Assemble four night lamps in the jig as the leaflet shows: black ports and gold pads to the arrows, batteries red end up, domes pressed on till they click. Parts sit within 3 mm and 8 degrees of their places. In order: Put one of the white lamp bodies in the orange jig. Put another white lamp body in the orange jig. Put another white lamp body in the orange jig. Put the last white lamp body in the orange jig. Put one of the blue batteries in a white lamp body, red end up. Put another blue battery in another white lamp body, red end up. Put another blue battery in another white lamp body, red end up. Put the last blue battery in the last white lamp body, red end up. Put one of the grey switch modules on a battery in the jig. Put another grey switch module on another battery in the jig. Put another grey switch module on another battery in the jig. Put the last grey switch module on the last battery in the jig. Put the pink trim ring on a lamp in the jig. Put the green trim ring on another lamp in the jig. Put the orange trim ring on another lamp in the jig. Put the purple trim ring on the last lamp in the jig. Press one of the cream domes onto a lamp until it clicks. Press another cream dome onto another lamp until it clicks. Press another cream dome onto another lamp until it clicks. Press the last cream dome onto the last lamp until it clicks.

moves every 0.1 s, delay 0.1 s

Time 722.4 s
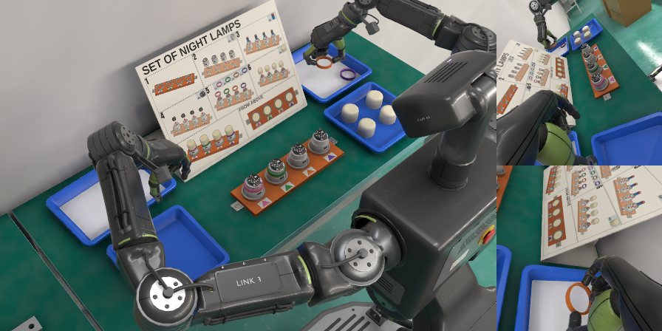C548 R550758571500600501403500475025t516519606i517575608m506544566r490540559l479540554e636718540 L460734447501600500437500422039t515491624i515416625m507457574r490460566l478461559e468704364

R496496448499477500500e501500500
R494496448499477500500e498499500
R492496448499478500500m500500499r499501499e493500501
R490496448499478500500e487500502
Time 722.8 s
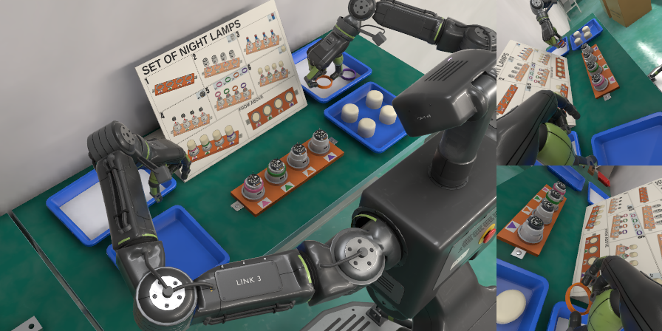C548 R548757548500600500417500444026t516519606i517575608m506545565r490541558l478541552e635718540 L460734447501600500437500422039t515491624i515416625m507457574r490460566l478461559e468704364

R489495450499478500500
R487495450499477500500
R485495451500477500500
R482495451500478501500
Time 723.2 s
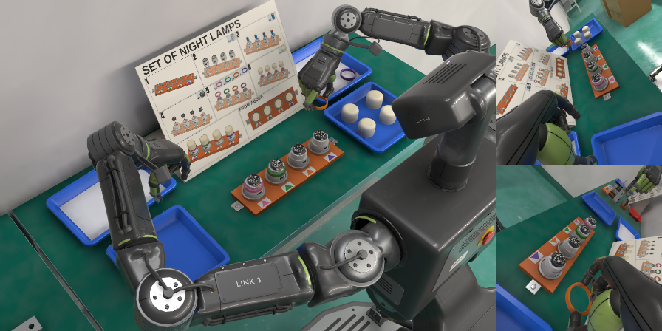C548 R542755527501600501441501419026t516519606i517575608m506544564r490541557l478541552e626718541 L460734447501600500437500422039t515491624i515416625m507457574r490460566l478461559e467704364

R481495452499478501500e463499498
R481497452499478500500e460498496 Le500497500
R481501456500481500500e460500494
R484506461500485500500e466504493 Le500504501
